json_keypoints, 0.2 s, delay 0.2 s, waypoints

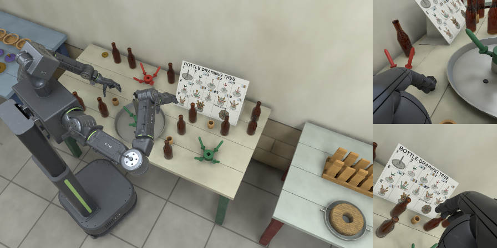R 440 -330 436, 0 0 -100, 100 0 0, 81, tips 13 -10 103, 18 89 104, 3 90 105, -11 90 102, -24 88 86. L 429 166 111, -16 -39 -91, -93 37 0, 81, tips 12 10 103, 20 -89 104, 6 -90 105, -9 -34 55, -18 -33 50. Base. Camera -148 -1071 1727, 38 39 -84, 70 -72 -1
{"right": {"points": [440.0, -329.8, 556.0, 389.4, -329.7, 436.1, 490.0, -329.8, 435.9], "thumb": [12.5, -10.4, 103.3], "index": [17.8, 89.0, 104.3], "middle": [3.3, 89.6, 105.3], "ring": [-10.6, 89.9, 102.2], "little": [-23.7, 87.8, 85.8]}, "left": {"points": [447.9, 212.6, 219.5, 382.4, 184.4, 110.7, 475.7, 146.8, 110.8], "thumb": [12.2, 10.1, 103.0], "index": [19.9, -89.3, 104.2], "middle": [5.5, -89.9, 105.3], "ring": [-8.6, -34.1, 55.1], "little": [-18.1, -32.6, 49.9]}, "base": [0.0, 0.0, 0.000]}

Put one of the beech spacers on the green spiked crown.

{"right": {"points": [439.9, -329.8, 556.7, 389.4, -329.8, 436.8, 490.0, -329.8, 436.6]}, "left": {"points": [447.7, 213.2, 147.3, 394.1, 179.6, 38.6, 463.9, 151.6, 38.9], "thumb": [12.2, -4.9, 104.0], "index": [19.8, -76.0, 105.5], "middle": [5.5, -76.5, 105.3], "ring": [-8.7, -34.3, 54.5], "little": [-17.5, -32.7, 49.0]}, "base": [0.8, 0.0, -0.001]}
